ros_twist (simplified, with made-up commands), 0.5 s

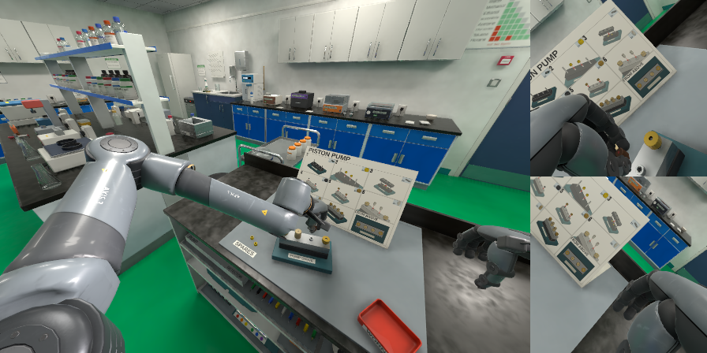R 515 -281 225, 0 0 -100, 100 0 0, 57, tips 17 10 124, 27 83 125, 6 84 125, -16 84 121. L 560 51 151, 7 -3 -100, -93 35 -8, 2, tips 16 -37 123, 25 -59 124, 6 -52 124, -13 -40 61. Base. Camera 132 36 583, 78 34 -52, 40 -92 0

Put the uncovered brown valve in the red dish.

right_twist: {linear: {x: 0.000, y: 0.000, z: 0.000}, angular: {x: 0.00, y: 0.00, z: 0.00}}
right_gripper: {position: 0.057}
right_thumb: {thumb_x: 0.000, thumb_y: 0.000, thumb_z: 0.000}
right_index: {index_x: 0.000, index_y: 0.000, index_z: 0.000}
right_middle: {middle_x: 0.000, middle_y: 0.000, middle_z: 0.000}
right_ring: {ring_x: 0.000, ring_y: 0.000, ring_z: 0.000}
left_twist: {linear: {x: -0.125, y: -0.172, z: 0.020}, angular: {x: 0.00, y: 0.00, z: -0.71}}
left_gripper: {position: 0.000}
left_thumb: {thumb_x: 0.000, thumb_y: 0.000, thumb_z: 0.000}
left_index: {index_x: 0.000, index_y: 0.000, index_z: 0.000}
left_middle: {middle_x: 0.000, middle_y: 0.000, middle_z: 0.000}
left_ring: {ring_x: 0.000, ring_y: -0.002, ring_z: -0.005}
cmd_vel: {linear: {x: 0.000, y: 0.000}, angular: {z: 0.000}}
